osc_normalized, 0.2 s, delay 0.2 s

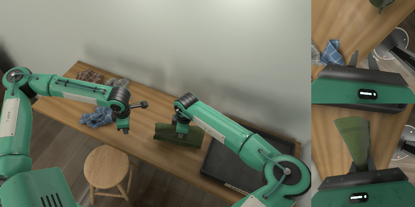R 594 -89 96, 0 0 -100, -96 -28 0, 24. L 500 134 109, 1 -1 -100, -86 -50 0, 30. Base. Camera 133 -191 927, 53 26 -80, 44 -90 0

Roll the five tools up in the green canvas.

[0.038, 0.017, 0.017, 0.002, -0.011, 0.169, 0.73, 0.000, 0.000, 0.000, 0.000, 0.000, 0.000, 0.45, 0.000, 0.000, 0.000]
